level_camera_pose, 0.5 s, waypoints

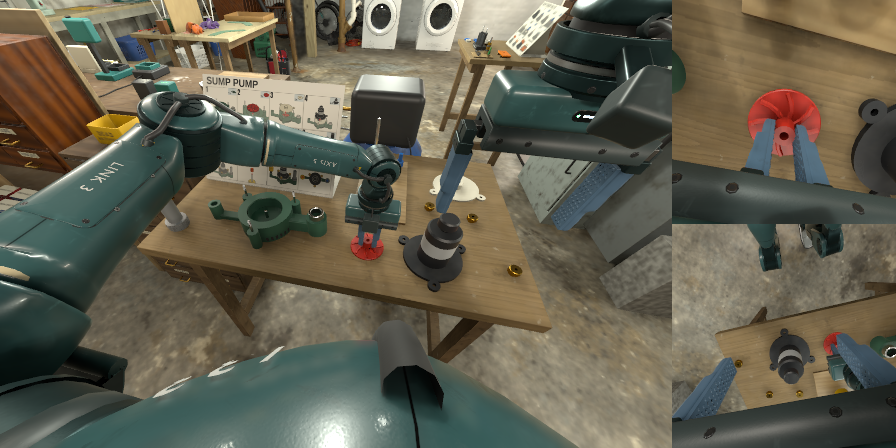R 178 179 192, 0 100 0, -98 0 21, 110. L 77 460 378, -1 100 0, 98 1 -21, 21. Base. Head 12 47. Camera 487, 0 73 68, 100 0 0
R544545298500600500402500521110 L519615345499600500598501479021 B500500500 E500500

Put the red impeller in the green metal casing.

L519611344499600500598501479000
